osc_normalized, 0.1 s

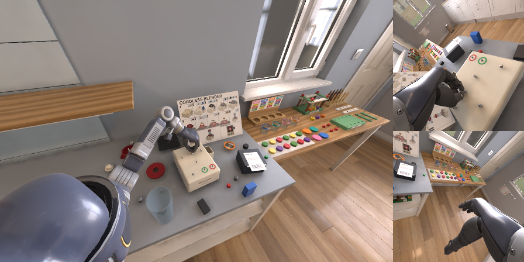R 400 -377 341, 0 0 -100, 100 0 0, 96, tips 15 -12 123, 21 106 124, 4 106 125, -13 107 122, -28 104 102. L 533 301 120, 1 0 -100, -48 88 -1, 0, tips 17 -41 123, 23 -55 125, 5 -46 117, -10 -41 62, -21 -40 56. Base. Head 28 39. Camera 107 41 656, 68 37 -64, 48 -88 0

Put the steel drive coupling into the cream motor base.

[0.000, 0.000, 0.000, 0.000, 0.000, 0.000, -1.00, 0.000, 0.000, 0.000, 0.000, 0.000, 0.000, 0.000, 0.000, 0.000, 0.000, 0.000, 0.000, 0.000, 0.000, 0.000, -0.002, -0.003, 0.033, 0.000, 0.000, 0.000, 0.90, -0.001, 0.012, 0.005, 0.000, -0.006, 0.000, 0.000, 0.000, 0.000, 0.001, 0.007, 0.020, -0.002, 0.007, 0.015, 0.000, 0.000, 0.000, 0.000, 0.000]
